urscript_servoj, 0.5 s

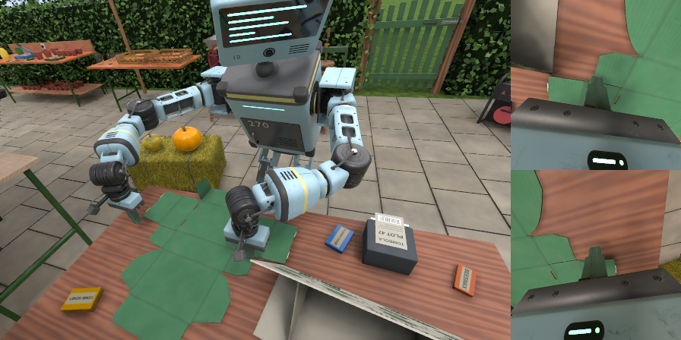R joints 121 35 -101 64 -84 81 -155, 642 -299 52, 0 0 -100, 6 -100 0, 0. L joints 110 20 -81 68 80 -92 50, 620 130 50, -1 -1 -100, 5 -100 1, 0. Torso joints 370. Base. Camera 941 347 657, -70 -37 -62, -41 91 -9
servoj([2.1152, 0.6099, -1.7601, 1.1177, -1.4724, 1.4220, -2.7049]) # right
rq_move(255) # right
servoj([1.9241, 0.3489, -1.4115, 1.1855, 1.4017, -1.6006, 0.8755]) # left
rq_move(255) # left
set_torso([0.370])
set_base([0.000, 0.000, 0.0000])

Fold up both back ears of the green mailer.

servoj([2.1080, 0.6367, -1.7644, 1.1538, -1.4804, 1.4088, -2.6775]) # right
servoj([1.9363, 0.2807, -1.5001, 1.1166, 1.3163, -1.6663, 0.8624]) # left
